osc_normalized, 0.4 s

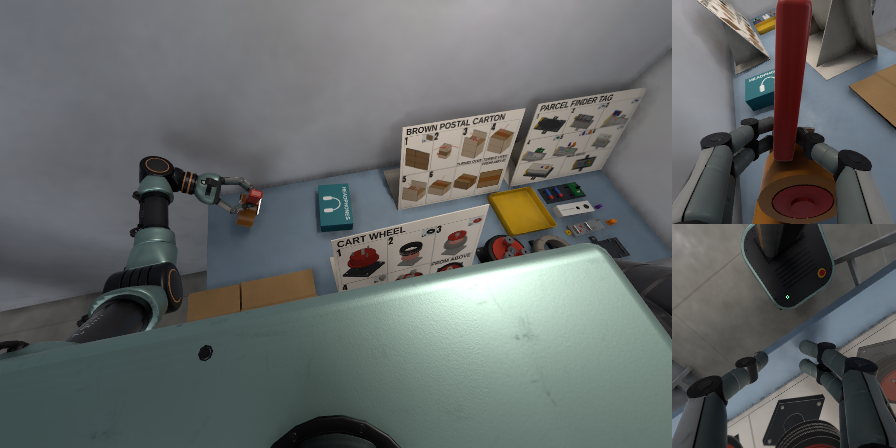R 115 -213 39, 13 6 -99, 50 86 12, 33, tips 0 -26 145, 12 25 146, -12 24 146. L 539 175 170, -11 -81 -57, -90 33 -30, 16, tips 0 17 145, 12 -16 146, -12 -16 146. Base. Camera 113 -11 787, 42 -8 -90, -19 -98 0

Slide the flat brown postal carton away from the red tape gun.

[0.000, 0.000, 0.000, 0.000, 0.000, 0.000, 0.47, 0.000, 0.000, 0.000, 0.000, 0.000, 0.000, 0.000, 0.000, 0.000, -0.161, -0.018, -0.175, 0.311, -0.210, -0.269, 0.98, 0.000, 0.000, 0.000, 0.000, 0.000, 0.000, 0.000, 0.000, 0.000, 0.000, 0.000, 0.000]
